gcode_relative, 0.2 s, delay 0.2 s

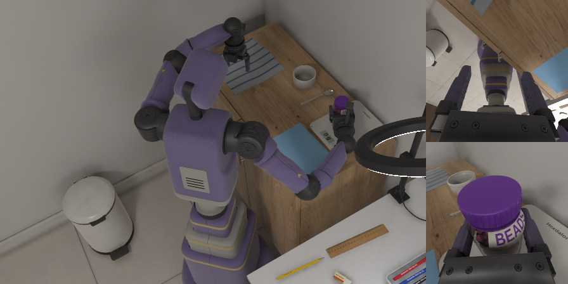R 399 -387 82, 96 23 -14, 24 -97 0, 58. L 424 -11 210, 0 0 -100, -14 -99 0, 68. Camera -768 -455 1463, 54 27 -80, 29 -95 -13

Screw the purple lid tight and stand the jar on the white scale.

T1 G91 G1 X-1.1 Y-7.6 Z-5.2 A0.0 B0.1 C-0.3 S48.3
